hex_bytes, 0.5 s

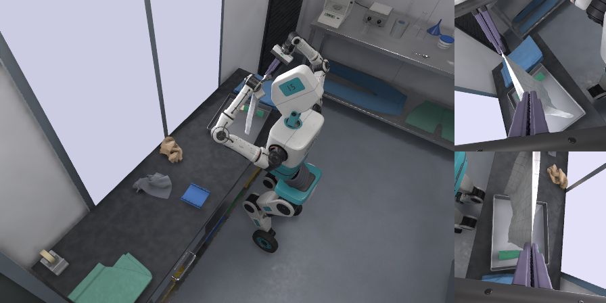R 320 1218 1606, -47 87 -13, -79 -35 51, 2. L 237 1195 1406, 21 74 64, 58 43 -69, 3. Base. Camera 1639, 4 78 62, 100 -6 0

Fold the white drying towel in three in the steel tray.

800800800800800800FFF800800800800800800FFF800800800
